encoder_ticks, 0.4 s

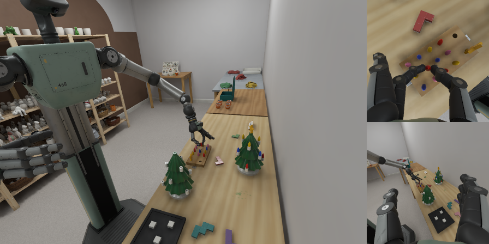R joints 21 63 -7 94 -63 50 132, 534 -280 492, 22 97 -11, 97 -23 -3, 126, tips 0 -75 145, 23 74 147, 0 74 147, -23 74 147. L joints 8 61 -31 78 -36 -3 139, 521 461 67, 47 -25 -84, -46 -89 1, 8, tips 0 14 144, 23 -91 139, 0 -12 146, -23 -96 134. Torso joints 925. Base. Camera 1010 -387 688, -53 73 -42, 83 55 -9
2290,2770,1968,3115,1328,2617,3553,126,0,-75,145,23,74,147,0,74,147,-23,74,147,2137,2741,1692,2933,1636,2015,3626,8,0,14,144,23,-91,139,0,-12,146,-23,-96,134,925,0,0,2048

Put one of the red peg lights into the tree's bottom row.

2290,2770,1968,3114,1328,2617,3553,126,0,-75,145,23,74,147,0,74,147,-23,74,147,2038,2780,1752,3165,1670,1841,3817,0,0,7,141,23,-89,139,0,0,141,-23,-85,141,925,0,0,2048
